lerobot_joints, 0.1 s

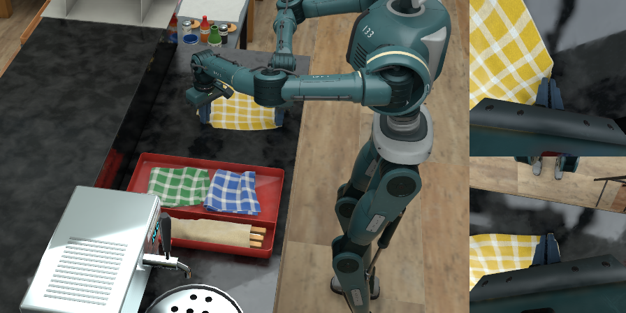R joints 73 9 -90 103 72 -91 73, 344 45 14, 1 1 -100, -36 93 0, 3. L joints 88 11 -107 60 97 -74 10, 569 69 14, 1 0 -100, 62 79 1, 3. Torso joints 489. Base. Camera 247 1701 1359, 10 -73 -67, -99 -15 1
{"right_j1.pos": 72.9, "right_j2.pos": 8.9, "right_j3.pos": -90.5, "right_j4.pos": 103.2, "right_j5.pos": 72.1, "right_j6.pos": -90.5, "right_j7.pos": 73.1, "right_grip.pos": 2, "left_j1.pos": 88.3, "left_j2.pos": 11.0, "left_j3.pos": -106.9, "left_j4.pos": 59.6, "left_j5.pos": 96.8, "left_j6.pos": -74.2, "left_j7.pos": 9.9, "left_grip.pos": 2, "t1.pos": 489.4, "forward.pos": 0.0, "left.pos": 0.0, "turn_left.pos": 0.0}

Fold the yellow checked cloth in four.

{"right_j1.pos": 73.2, "right_j2.pos": 8.7, "right_j3.pos": -90.1, "right_j4.pos": 103.3, "right_j5.pos": 72.6, "right_j6.pos": -91.0, "right_j7.pos": 73.2, "right_grip.pos": 3, "left_j1.pos": 88.8, "left_j2.pos": 11.5, "left_j3.pos": -106.6, "left_j4.pos": 60.5, "left_j5.pos": 96.8, "left_j6.pos": -74.6, "left_j7.pos": 10.2, "left_grip.pos": 3, "t1.pos": 489.2, "forward.pos": -0.1, "left.pos": 0.3, "turn_left.pos": 0.0}
